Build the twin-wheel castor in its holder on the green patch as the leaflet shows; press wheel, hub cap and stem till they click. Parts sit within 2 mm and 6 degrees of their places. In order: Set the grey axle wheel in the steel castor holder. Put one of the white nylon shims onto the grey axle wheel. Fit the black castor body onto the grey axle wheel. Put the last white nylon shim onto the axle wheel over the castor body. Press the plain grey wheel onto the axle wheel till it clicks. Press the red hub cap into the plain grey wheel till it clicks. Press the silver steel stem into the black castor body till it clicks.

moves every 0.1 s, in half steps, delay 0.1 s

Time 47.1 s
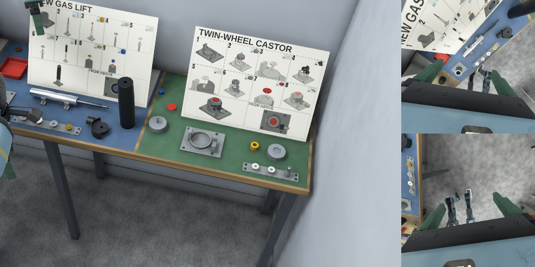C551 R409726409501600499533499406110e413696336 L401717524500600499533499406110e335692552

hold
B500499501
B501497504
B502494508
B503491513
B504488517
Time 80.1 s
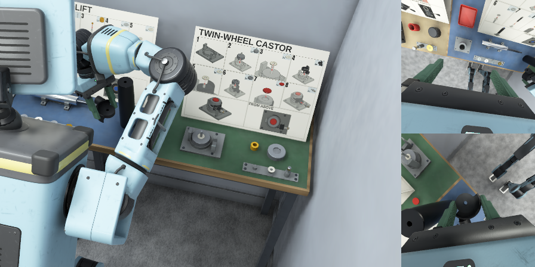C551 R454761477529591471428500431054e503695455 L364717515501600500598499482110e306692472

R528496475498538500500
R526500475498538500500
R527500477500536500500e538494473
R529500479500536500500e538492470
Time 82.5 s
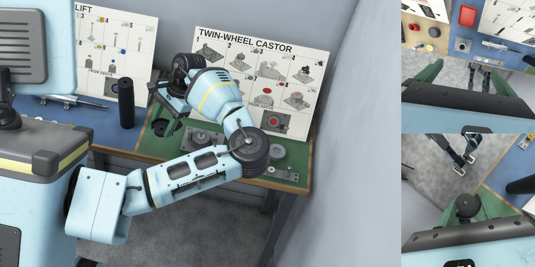C551 R495760466467591476442501582054e549714411 L364717515501600500598499482110e306692472

R537500514500536500500
R537500516500536500500e510522476
R537500518500536500500e509520478
R538500520500538500500e507510479
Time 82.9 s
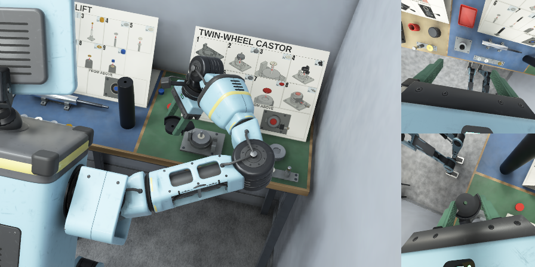C551 R503760470461591486467500594054e551718405 L364717515501600500598499482110e306692472

R538500522500538498500e505506481
R540502522500538498500e504506485
R540502524500536500500e503502483
R541500526502536500500
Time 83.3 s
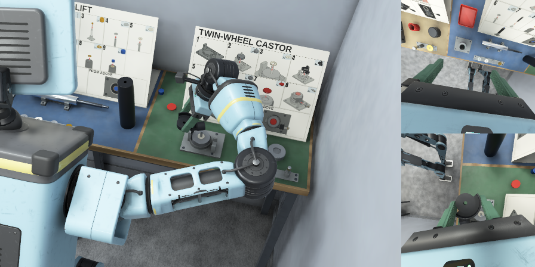C551 R511761475459591497496501600054e552719402 L364717515501600500598499482110e306692472

R539504526502538500500
R540514524500538500500
R540524524500536498500
R538544522500532498500
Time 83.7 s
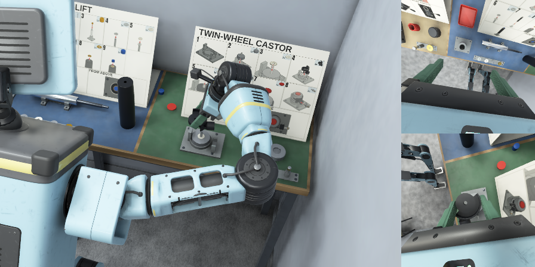C551 R520763481460591509524500597054e552721399 L364717515501600500598499482110e306692472

R531560517500526500500
R518558511500516500500
R507540503
R500520500
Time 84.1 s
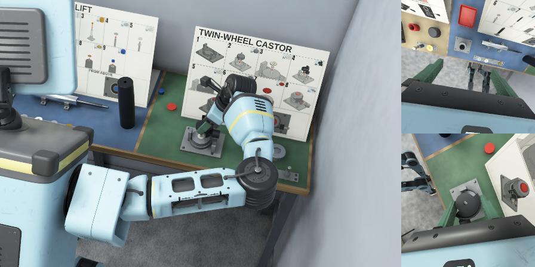C551 R525775484462591514536501593054e553724399 L364717515501600500598499482110e306692472

R500506500
hold
hold
R500500500500502500500
hold
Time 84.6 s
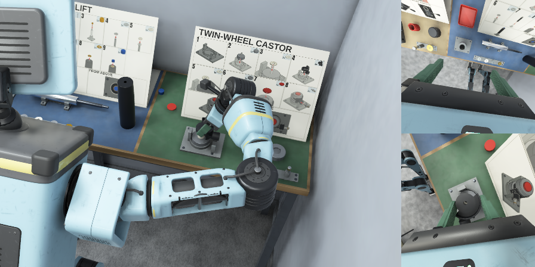C551 R525776484462591514536501593054e553724399 L364717515501600500598499482110e306692472

hold
R496502501502496502500
R492506503502494502500
R494512503
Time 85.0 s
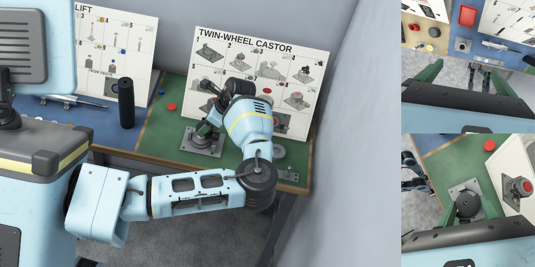C551 R524776484461591515536500593054e553724398 L364717515501600500598499482110e306692472

R498516500
R500522500
R500528500
R500528500
